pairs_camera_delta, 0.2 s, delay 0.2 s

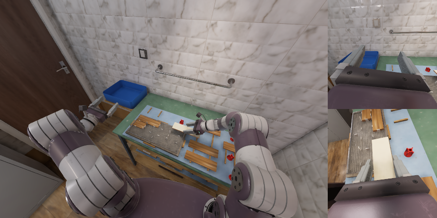R 163 137 777, -71 21 68, 43 -64 64, 57. L -326 -40 647, 34 -71 62, 92 37 -8, 94. Base. Camera 757, 0 -72 -70

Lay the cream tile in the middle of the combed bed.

R: position x=-105 y=-11 z=+10 rotation rx=+0.4 ry=-0.3 rz=+0.3 grip=-10 | L: position x=+0 y=+0 z=+0 rotation rx=+0.1 ry=+0.0 rz=+0.0 | base forward=+0 left=+0 turn_left=+0.0
